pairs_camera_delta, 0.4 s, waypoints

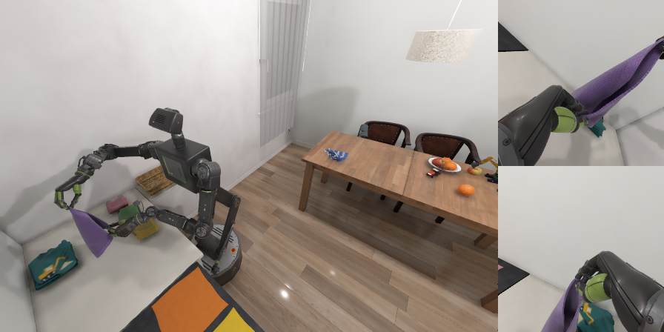R -794 179 834, 10 99 3, -54 8 -84, 0, tips 16 46 121, 21 60 125, 4 58 124, -12 55 122, -28 57 110. L -735 325 989, -97 8 24, 14 -63 76, 0, tips 16 -40 126, 22 -53 126, 3 -48 126, -13 -47 122, -28 -49 109. Base. Camera 1774, -4 -81 -58

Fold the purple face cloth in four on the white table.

R: position x=+0 y=+0 z=+0 thumb thumb_x=+2 thumb_y=+10 thumb_z=-5 index index_x=+0 index_y=-10 index_z=-4 middle middle_x=+0 middle_y=-4 middle_z=-2 ring ring_x=+0 ring_y=+1 ring_z=+0 little little_x=+0 little_y=+0 little_z=+0 | L: position x=+0 y=-1 z=+0 rotation rx=-0.2 ry=+0.0 rz=+0.5 thumb thumb_x=+1 thumb_y=-26 thumb_z=-11 index index_x=-2 index_y=+14 index_z=-6 middle middle_x=+1 middle_y=+7 middle_z=-4 ring ring_x=+0 ring_y=+0 ring_z=+0 little little_x=+0 little_y=-1 little_z=+0 | base forward=+0 left=+0 turn_left=+0.0
